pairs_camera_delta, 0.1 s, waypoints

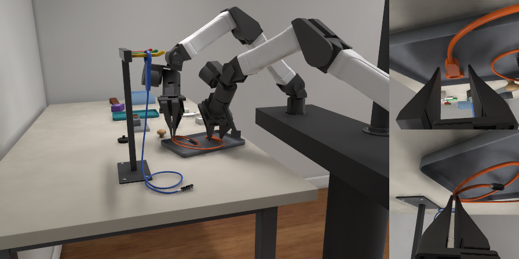R -68 14 1040, 2 90 -44, 100 -4 -4, 4. L 68 25 1084, -22 62 75, -92 12 -37, 40. Camera 331, -3 -96 -26

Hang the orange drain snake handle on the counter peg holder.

R: position x=+0 y=+0 z=+0 grip=-2 | L: position x=+0 y=+2 z=+1 rotation rx=+0.3 ry=+0.0 rz=+0.4 grip=-6
